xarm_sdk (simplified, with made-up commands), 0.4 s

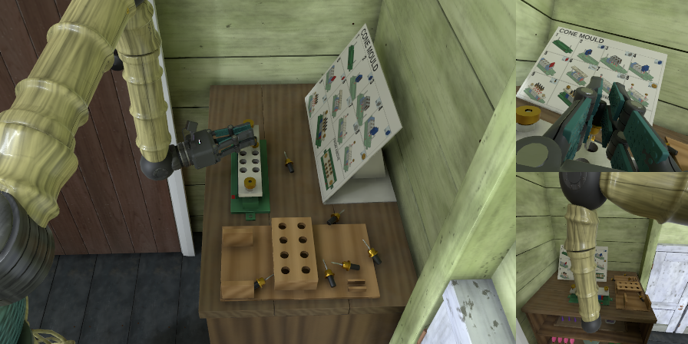R 710 -323 959, 60 -79 13, -80 -61 -1, 11. Base. Camera -162 -662 1852, 63 22 -74, 33 -94 0
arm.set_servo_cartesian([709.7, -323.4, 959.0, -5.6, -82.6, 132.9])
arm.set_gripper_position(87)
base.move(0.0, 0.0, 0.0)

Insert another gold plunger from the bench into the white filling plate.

arm.set_servo_cartesian([711.1, -329.5, 946.7, -2.0, -83.7, 129.1])
arm.set_gripper_position(54)
base.move(0.1, 0.0, -0.1)
